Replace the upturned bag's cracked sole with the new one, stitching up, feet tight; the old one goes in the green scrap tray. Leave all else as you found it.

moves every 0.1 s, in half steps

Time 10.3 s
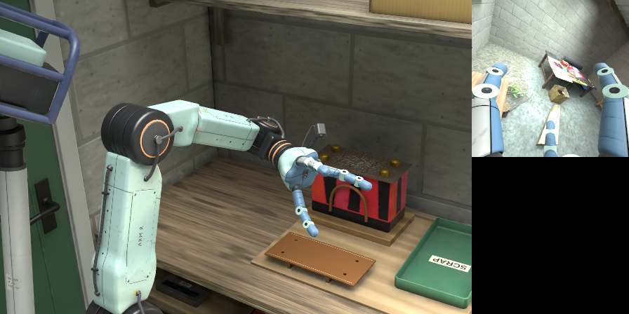C526 R533659529554516417417495445142t500418647i571541647m429541647e443619522

Rt500501500i499500500m501500500
R499508506506500499500t500512500i490494500m510494500
R496518514515498496500
R495536528527498491500t500511500i491495500m509495500
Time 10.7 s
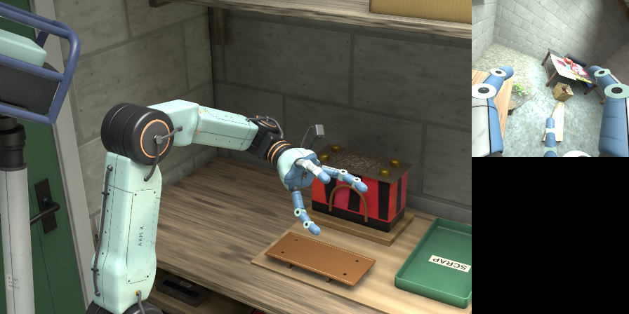C526 R533662531555521419417501444126t500429647i562535647m438535647e443619522

R491554539542500487500t500507499i491495499m509495499
R485568555554502484500t500506500i491495500m509495500
R478576566564504484500t500505500i491495500m509495500
R473576573568508484500t500506500i496498500m504498500
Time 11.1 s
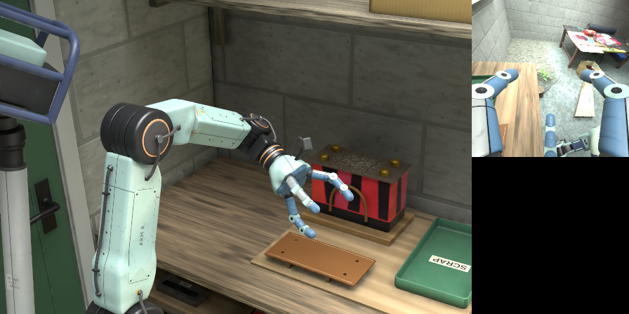C526 R529678544558545432418533453107t500436647i552530647m448530647e443619523

R467572577568514486500i500500499m500500499
R462568582568518490500t500506501i487492500m513492500
R458562582565522494500t500501500i499499500m501499500
R452556583565526496500t500501500i496498500m504498500
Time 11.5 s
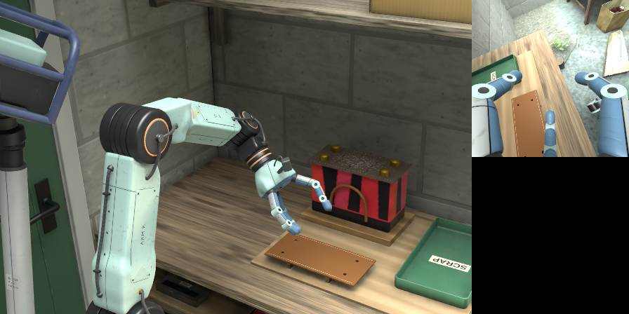C526 R520693562554570453417555487094t500441647i546527647m454527647e442619524

R447552586564528500500t500501500i505503500m495503500
R443546588564532502500t500501500
R441540586562536505500
R437532585559538509500
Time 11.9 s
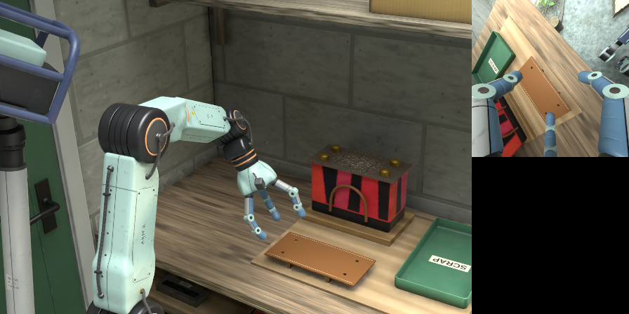C526 R507703582543587477419549533099t500442647i550529647m450529647e441619524

R435526587559540511500
R433520587557544515500
R429514586554546519500
R427508586552548522500
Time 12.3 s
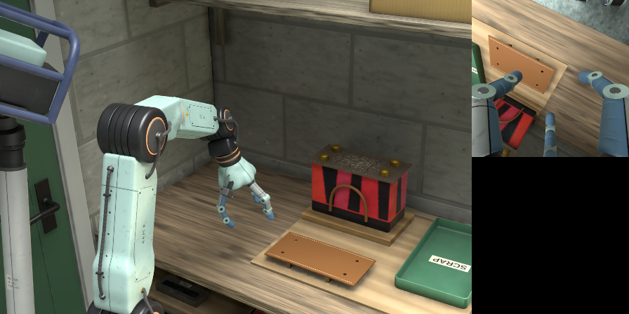C526 R492708602530595503434518572100t500442647i550529647m450529647e441619524

R427502584549548526500
R430496578545546528500
R435492571541546529500
R447492556533538526500
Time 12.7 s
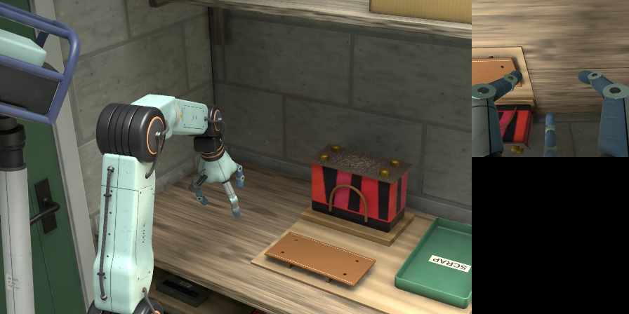C526 R477707618516595526463481591100t500442647i550529647m450529647e440619524

R465492538522526519500
R481496522513514512500
R493498509
hold
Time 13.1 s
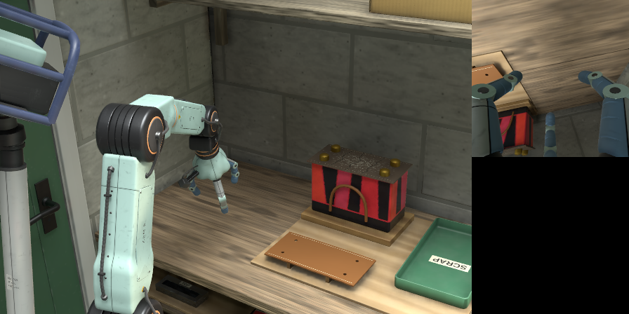C526 R473706623512594532473472592100t500442647i550529647m450529647e440619524

hold
hold
B501498498
B505492492
B509484484
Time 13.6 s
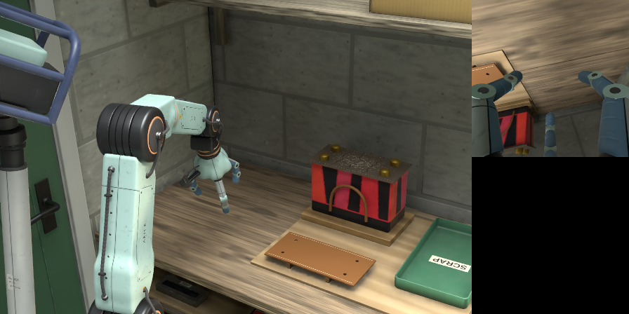C526 R475706622512594532474472592100t500442647i550529647m450529647e441619524

R504502500 B513477477
B516472473
B517468470
B518467469
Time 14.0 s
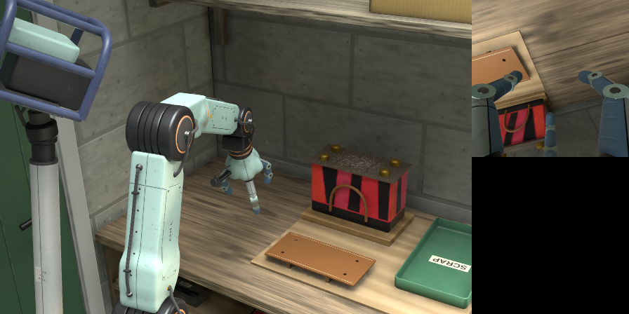C526 R497706620514594531481472594100t500442647i550529647m450529647e456619524

B517469469
B515473473
B512479478
B508486486
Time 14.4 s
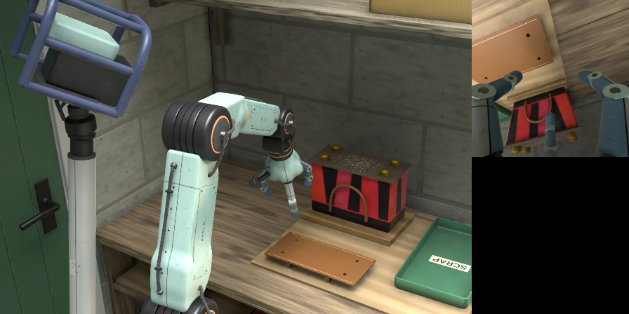C526 R518706615516594530488472595100t500442647i550529647m450529647e471619523

B503493493
hold
hold
hold
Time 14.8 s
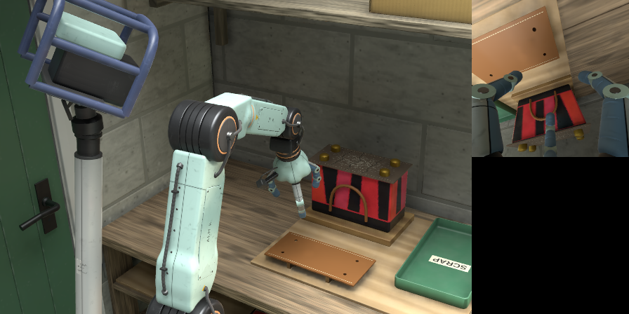C526 R523706613517594529490472595100t500442647i550529647m450529647e473619523

hold
hold
hold
hold
R500494500
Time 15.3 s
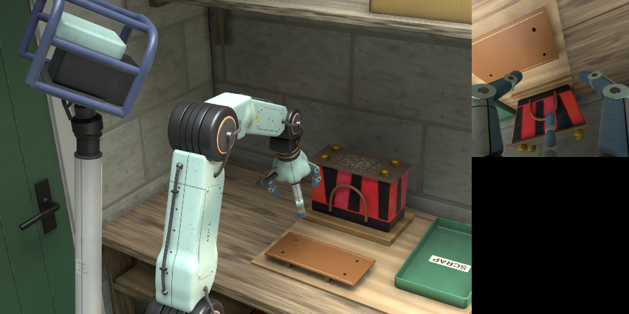C526 R523706614517594529490472595100t500442647i550529647m450529647e473619523

R500482500e500484500
R500468500e500468500
R502458502e500460500
R502450502e498460498
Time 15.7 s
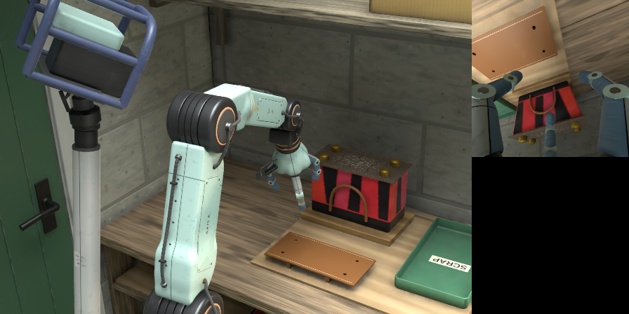C526 R523699614517594529490472595100t500442647i550529647m450529647e473614523

R500450500e498460498
R500456500e498460498
R500458500e500458500
R500458500e500456500
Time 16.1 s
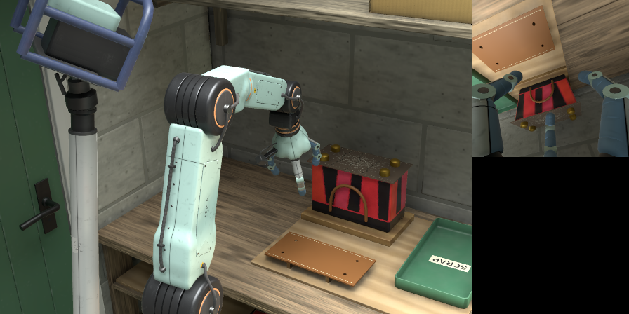C526 R523689614517594529490472595100t500442647i550529647m450529647e472605522

R500458500e500456500
R502460502e500456500
R502456502e500454500
R500456500e500452500
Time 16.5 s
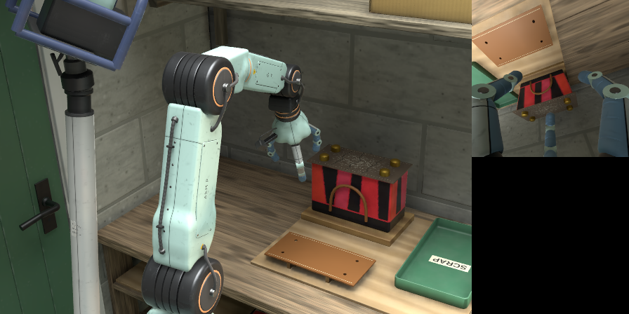C526 R523679614517594530490472595100t500442647i550529647m450529647e472595523

R500460500500500500500e500452500
R500462500e500452502
R500468500e502452504
R500480500e503454506
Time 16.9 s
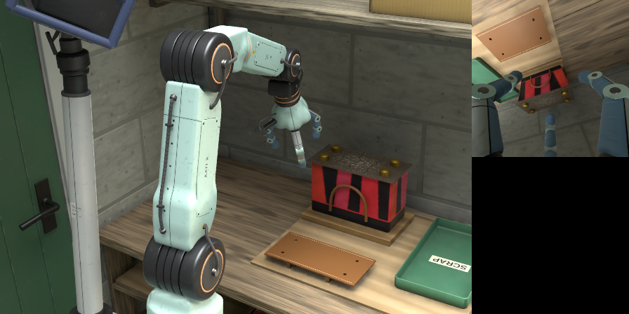C526 R523671614517594530490472595100t500442647i550529647m450529647e472585523

R500496498
R498504498
hold
hold
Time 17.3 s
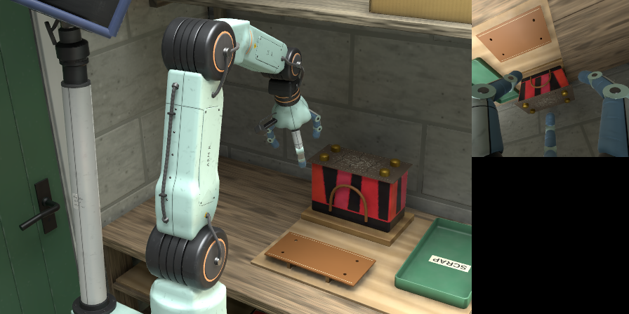C526 R523671614517594529490472595100t500442647i550529647m450529647e473582524

hold
R512504518501514506500t500505500i498499500m502499500
R520508533503532510500t500513500i490494500m510494500
R530516552506556519500
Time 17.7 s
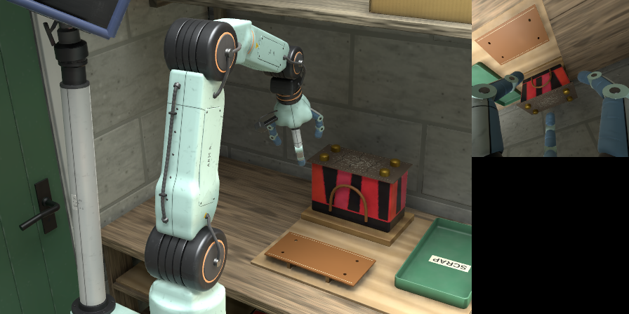C526 R525672617517594528502471596093t500447647i548528647m452528647e475583527

R540522569511578525500i490494500m510494500
R549528582513594528500t500508500i490494500m510494500
R552528589513600530500t500511500i490494500m510494500
R552528589513600530500t500512500i489494500m511494500
